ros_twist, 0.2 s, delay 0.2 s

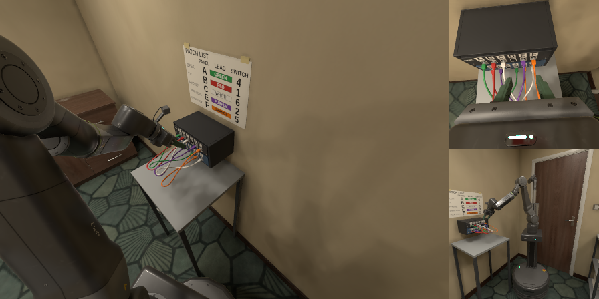R 253 -510 261, -23 -57 -79, -93 37 0, 50. Base. Head -67 42. Camera -137 -79 718, 29 -69 -67, -92 -38 0

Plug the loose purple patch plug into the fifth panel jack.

twist: {linear: {x: 0.017, y: 0.043, z: 0.022}, angular: {x: 0.00, y: 0.00, z: 0.00}}
gripper: {position: 0.050}
cmd_vel: {linear: {x: 0.000, y: 0.000}, angular: {z: 0.00}}
head: {pan: 0.00, tilt: 0.00}
